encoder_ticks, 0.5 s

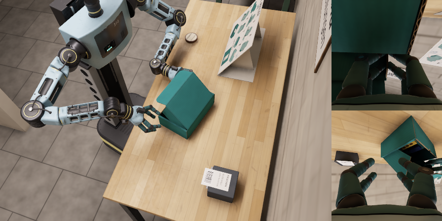R joints 53 81 -64 128 71 -39 -77, 486 -197 962, 56 47 -68, -63 78 3, 49, tips 18 -33 131, 19 32 131, -19 32 131, -19 -32 131. L joints 33 38 -85 116 -55 -83 11, 494 104 924, 100 6 1, -6 100 -7, 0, tips 18 7 130, 19 -6 130, -19 -7 131, -19 6 130. Torso joints 688. Base. Camera 1019 -665 2119, -38 39 -84, 81 58 -10
2651,2965,1319,3507,2857,1610,1166,49,18,-33,131,19,32,131,-19,32,131,-19,-32,131,2426,2476,1086,3365,1425,1102,2174,0,18,7,130,19,-6,130,-19,-7,131,-19,6,130,688,0,0,2048

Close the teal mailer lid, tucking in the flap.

2739,2821,1383,3277,3286,1357,692,61,18,-39,131,19,39,131,-19,39,131,-19,-39,131,2426,2475,1086,3364,1424,1102,2174,0,18,-12,120,20,22,111,-18,22,114,-18,-22,110,688,0,0,2048
